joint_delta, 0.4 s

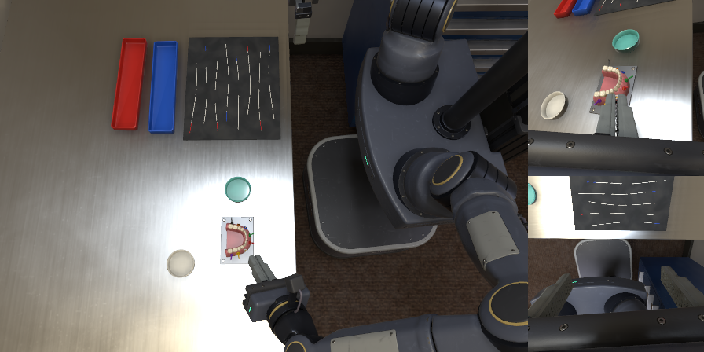R joints -53 7 -23 91 -15 93 30, 355 -130 292, 0 0 -100, 0 -100 0, 110. L joints 48 29 19 100 34 56 29, 471 284 70, 33 -74 -58, -91 -9 -40, 2. Torso joints 473. Camera 461 345 860, -3 -29 -96, -99 10 0

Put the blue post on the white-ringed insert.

L543639506376516656474498
